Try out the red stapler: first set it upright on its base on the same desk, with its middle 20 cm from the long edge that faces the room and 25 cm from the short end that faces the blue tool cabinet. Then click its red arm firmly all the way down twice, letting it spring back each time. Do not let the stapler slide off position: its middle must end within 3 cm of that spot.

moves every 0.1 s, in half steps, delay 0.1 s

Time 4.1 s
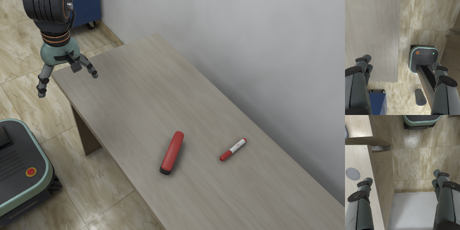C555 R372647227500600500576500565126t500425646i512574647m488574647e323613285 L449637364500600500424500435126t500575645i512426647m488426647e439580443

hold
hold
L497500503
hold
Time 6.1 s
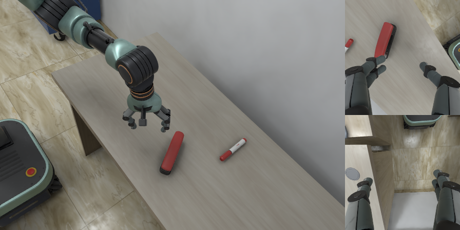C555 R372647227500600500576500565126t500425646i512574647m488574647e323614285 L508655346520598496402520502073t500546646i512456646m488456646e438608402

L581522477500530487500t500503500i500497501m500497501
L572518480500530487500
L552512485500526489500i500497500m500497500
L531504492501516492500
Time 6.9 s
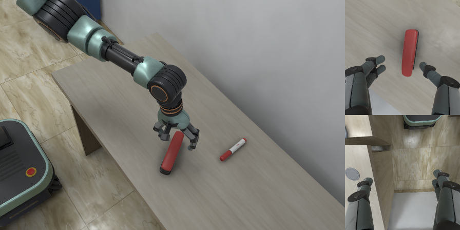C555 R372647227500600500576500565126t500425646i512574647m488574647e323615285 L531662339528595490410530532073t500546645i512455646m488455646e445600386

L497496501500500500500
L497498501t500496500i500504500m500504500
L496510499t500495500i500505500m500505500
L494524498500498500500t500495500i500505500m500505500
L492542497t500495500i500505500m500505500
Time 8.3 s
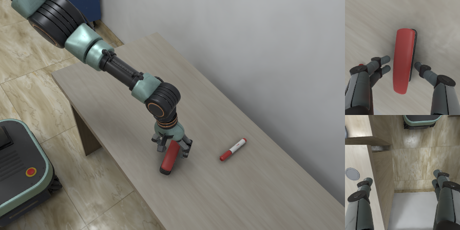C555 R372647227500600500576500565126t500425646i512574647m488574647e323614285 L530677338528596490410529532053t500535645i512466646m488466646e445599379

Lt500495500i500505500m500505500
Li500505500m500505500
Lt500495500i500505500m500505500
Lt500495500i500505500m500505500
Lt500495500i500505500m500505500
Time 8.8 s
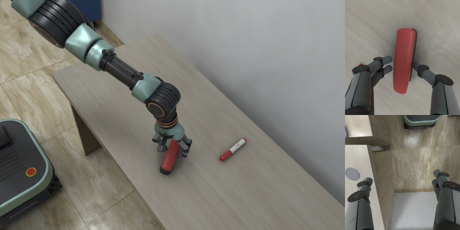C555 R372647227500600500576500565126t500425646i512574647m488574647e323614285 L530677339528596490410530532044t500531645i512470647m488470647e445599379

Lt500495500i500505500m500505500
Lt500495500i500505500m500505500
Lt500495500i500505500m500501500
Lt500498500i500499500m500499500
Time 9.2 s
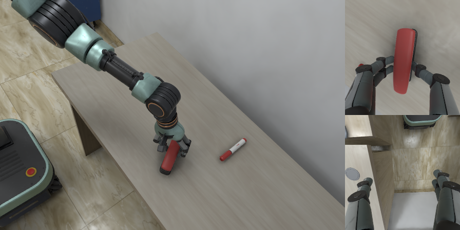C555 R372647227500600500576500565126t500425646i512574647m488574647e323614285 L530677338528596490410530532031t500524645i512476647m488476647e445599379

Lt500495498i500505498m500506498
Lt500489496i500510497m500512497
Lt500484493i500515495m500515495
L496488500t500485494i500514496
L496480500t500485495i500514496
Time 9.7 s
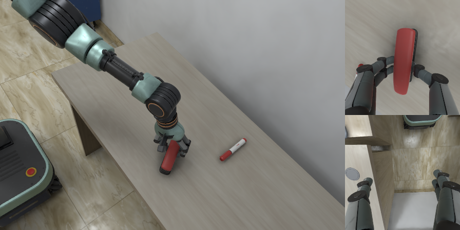C555 R372647227500600500576500565126t500425646i512574647m488574647e323615285 L530677339528596490410530532026t500521644i512478646m488478646e445599379

L497466501
L497458501
L497466501
L497480501
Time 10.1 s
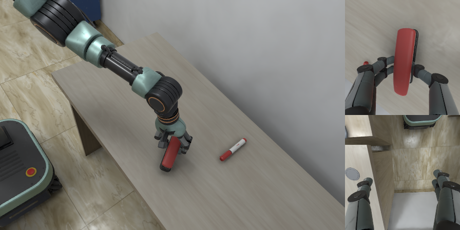C555 R372647227500600500576500565126t500425646i512574647m488574647e323615285 L530670339528595490410530532025t500520644i512478646m488479646e445600382

L497488501
hold
hold
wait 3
L493492502
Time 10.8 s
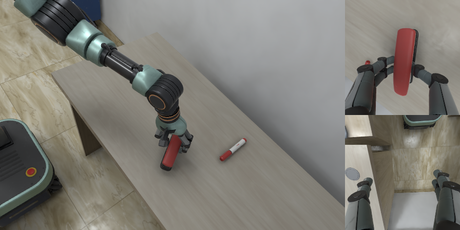C555 R372647227500600500576500565126t500425646i512574647m488574647e323614285 L530669339528596490410529532025t500520644i512478646m488479646e445600383

hold
hold
hold
L493494508500492500500
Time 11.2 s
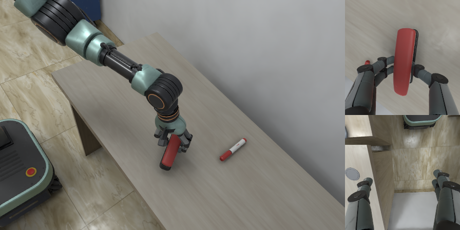C555 R372647227500600500576500565126t500425646i512574647m488574647e323615285 L530669339528596490410529532025t500520644i512478646m488479646e444601384

L485494518500482500500
L475496533500474500500
L467496548500468500500
L461496558500466500500
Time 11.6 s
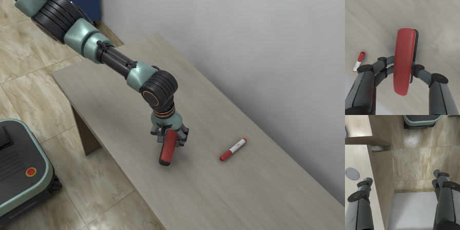C555 R372647227500600500576500565126t500425646i512574647m488574647e323615285 L526669344529596495406529518025t500520644i512478646m488479646e442604388

L457496563500464500500
L457498565500464500500
L457498565500466500500
L456496567500464500500
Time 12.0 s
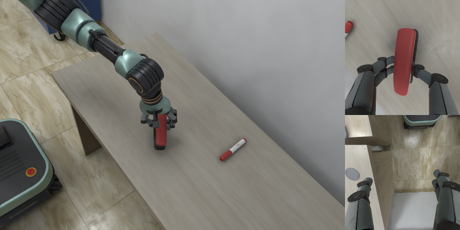C555 R372647227500600500576500565126t500425646i512574647m488574647e323614285 L518669358530595503405530492025t500520644i512478646m488479646e437608403

L456496567500464500500
L457496565499464502500
L456498567499464502500
L456496567500464500500
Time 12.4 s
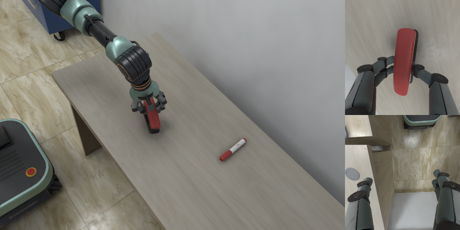C555 R372647227500600500576500565126t500425646i512574647m488574647e323614284 L508669373528596510411529466025t500520644i512478646m488479646e434606419

L457496565500466500500
L457496565500466500500
L457498565500464500500
L457500565501464503500
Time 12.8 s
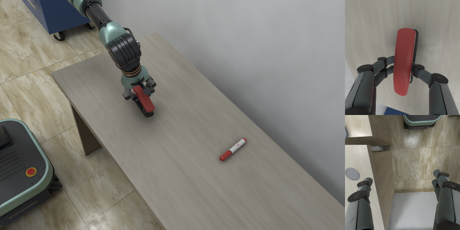C555 R372647227500600500576500565126t500425646i512574647m488574647e323614284 L499669388524595517423530444025t500520644i512478646m488479646e433599434

L460504562499466502500
L469516548500476500500
L477526532500486500500
L488526515
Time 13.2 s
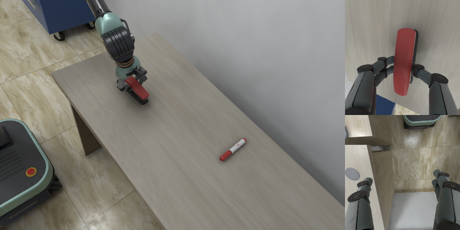C555 R372647227500600500576500565126t500425646i512574647m488574647e323614284 L492671399520596522435530430025t500520644i512478646m488479646e433588444

L494520504
L498512499
L497506501t500489497i500511497m500509498
Lt500496499i500504499m500503499
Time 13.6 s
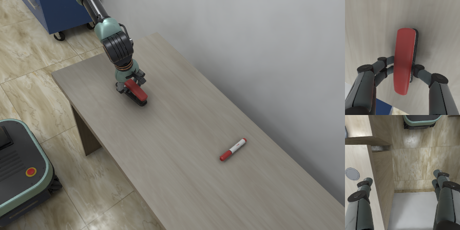C555 R372647227500600500576500565126t500425646i512574647m488574647e323614284 L491677401519596522437529428025t500520644i512478646m488478646e430592444

Lt500501500i500499500m500499500
L498500499t500502500i500498500m500498500
Lt500503500i500497500m500497500
Lt500503500i500496500m500496500
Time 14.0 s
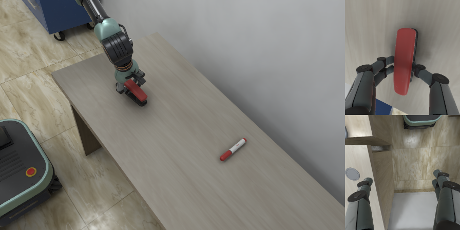C555 R372647227500600500576500565126t500425646i512574647m488574647e323614284 L491677401519596522437529428029t500523645i512477647m488477646e430592443

Lt500512500i500489500m500489500
L497496501t500512500m500491500
Lt500508500
Lm500497500
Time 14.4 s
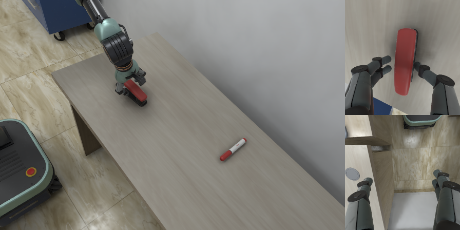C555 R372647227500600500576500565126t500425646i512574647m488574647e323614284 L491677401519596522437529428047t500533645i512468647m488468646e430593443

hold
hold
L497486501
L497476501
L494468500
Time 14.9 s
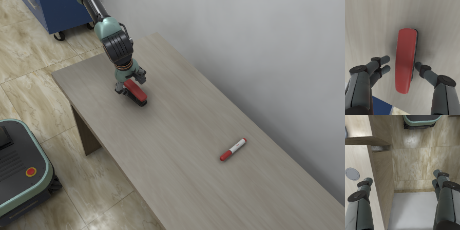C555 R372647227500600500576500565126t500425646i512574647m488574647e323614284 L491676401519596522437529428053t500535645i512465647m488466646e431591444

L485466501500498500500
L465472502
L445480503
L439490503
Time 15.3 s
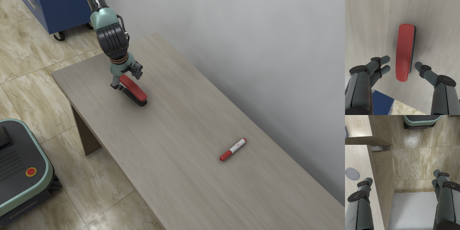C555 R372647227500600500576500565126t500425646i512574647m488574647e323614284 L486670401519596522438529428053t500535645i512465647m488466646e435582448

L444502503
L463512503500498500500
L478520502
L491526501
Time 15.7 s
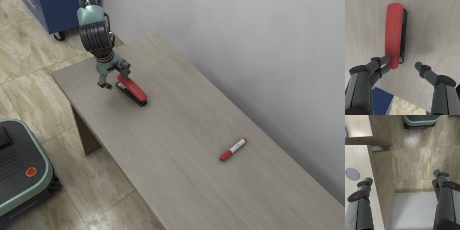C555 R372647227500600500576500565126t500425646i512574647m488574647e323614284 L476671402519596522438530427053t500535645i512465647m488466646e435576451

L497528501
L497526501
L498522499
L500520500
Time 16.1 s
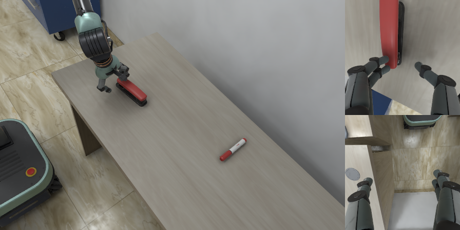C555 R372647227500600500576500565126t500425646i512574647m488574647e323614284 L475676402520595523439530427054t500535645i512462646m488466646e428586450

L501516503i500505501
L505500504i500507502
L505484504i500508502
L503468503i500508501
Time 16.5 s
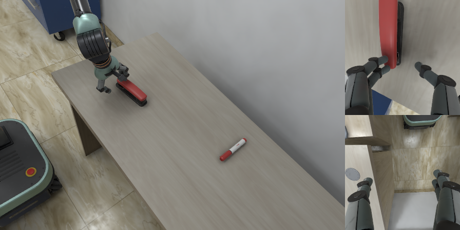C555 R372647227500600500576500565126t500425646i512574647m488574647e323614284 L475676402521595523439531427054t500535645i512463646m488466646e427588450

L497462501i500506501
L496474500
Li500501500
L497508501i500497499
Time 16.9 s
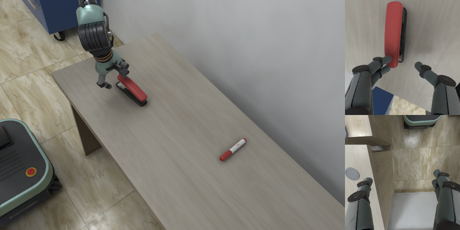C555 R372647227500600500576500565126t500425646i512574647m488574647e323614284 L476670402519595523438530427051t500535645i512469647m488466646e435575451

L497526501
L497532501
L498530499i500498500
L498524499
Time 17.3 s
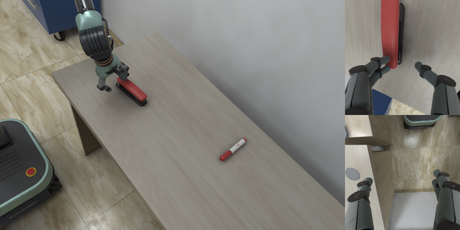C555 R372647227500600500576500565126t500425646i512574647m488574647e323614284 L475676402519596523438530427053t500535645i512465646m488466646e430583451

L498520499
L501520503i500503502
Li500506502
Li500507503
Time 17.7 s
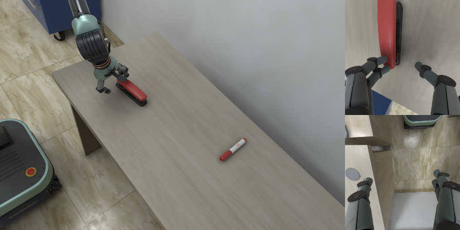C555 R371647227500600500576500565126t500425646i512574647m488574647e323614284 L475677401522595524439532427055t500535645i512460645m488466646e426589450

L504516506498500506500i500508503
Li500509503
Li500509503
hold
L502514505i500510502
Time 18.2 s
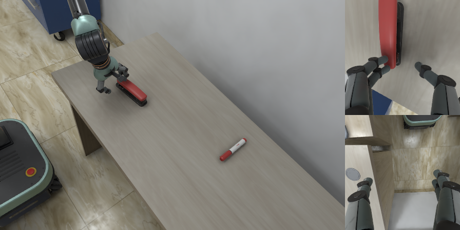C555 R371647227500600500576500565126t500425646i512574647m488574647e323614284 L475676401522594525440533427055t500535645i512461646m488466646e426590450

L504510506i500511502
L504502506
L502492505496502505500t500505500i500505501m500495500
L501478503496502499500t500510500i500497501m500490500
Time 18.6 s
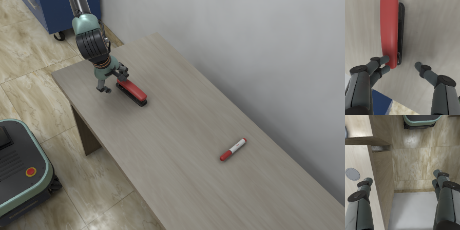C555 R372647227500600500576500565126t500425646i512574647m488574647e323614284 L475676402522595524439533427053t500535645i512465648m488466646e427588450

L497466501500500489500i500494500
L494458500501500479500i500492500m500495500
L494454500502500471500i500493499
L494452500504500467500
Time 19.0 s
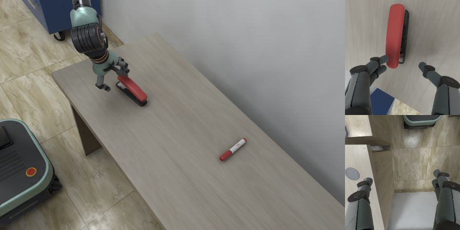C555 R372647227500600500576500565126t500425646i512574647m488574647e323614284 L476670402530592524442538427068t500544645i512461648m488457646e433577452

L494452500504500467500
L496452500501502468500i500499499
L496456500501502468500i500499499
L496464500504500467500
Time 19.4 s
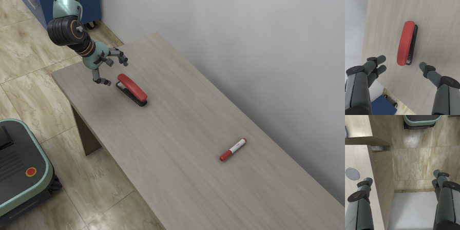C555 R372647227500600500576500565126t500425646i512574647m488574647e323614284 L475659402551582525453552428071t500545645i512457647m488457646e436569453

L495472502504498467500
L495480502503500475500
L495490502501500485500
hold
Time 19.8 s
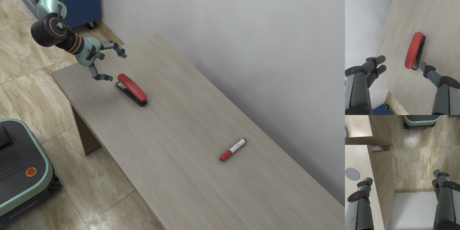C555 R372647227500600500576500565126t500425646i512574647m488574647e323614284 L475653402568569527465562430072t500545645i512456647m488457646e423580457

hold
hold
hold
hold
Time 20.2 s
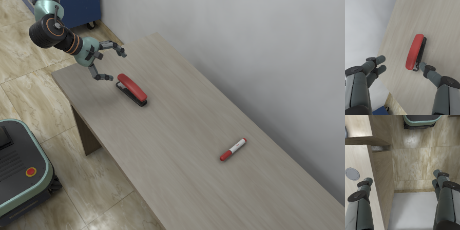C555 R372647227500600500576500565126t500425646i512574647m488574647e323614284 L475653402569567527467563430072t500545645i512456647m488457646e421582457

hold
hold
L498500499
hold
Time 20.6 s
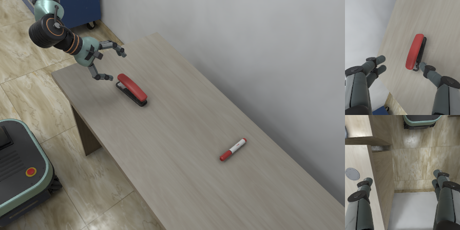C555 R372647227500600500576500565126t500425646i512574647m488574647e323614284 L475653402569567527467563430072t500545645i512456647m488457646e421582458

hold
hold
hold
hold
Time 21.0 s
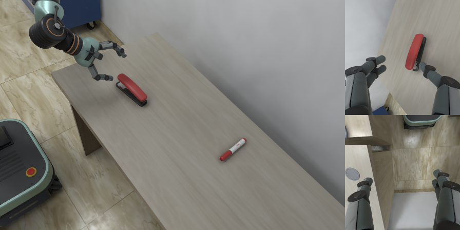C555 R372647227500600500576500565126t500425646i512574647m488574647e323614284 L475653402569567527467563430072t500545645i512456647m488457646e420583457

hold
hold
hold
hold
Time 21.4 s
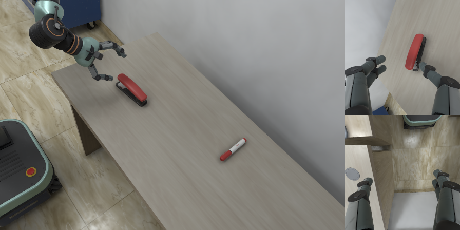C555 R372647227500600500576500565126t500425646i512574647m488574647e323614284 L475653402569567527467563430072t500545645i512456647m488457646e420583457

hold
hold
hold
hold
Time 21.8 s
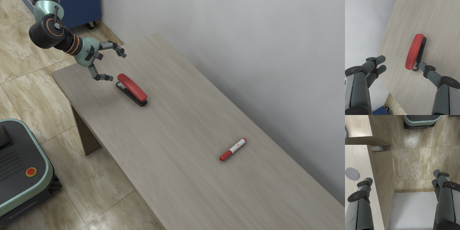C555 R372647227500600500576500565126t500425646i512574647m488574647e323614284 L475653402569567527467563430072t500545645i512456647m488457646e420583457

done
